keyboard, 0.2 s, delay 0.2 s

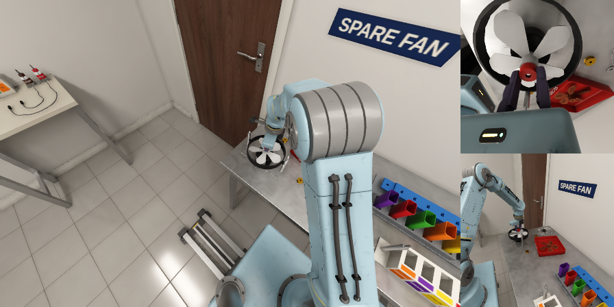R 163 555 428, -1 100 0, 38 0 92, 26. Camera 660, 0 83 56, 100 0 0

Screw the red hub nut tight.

> z11
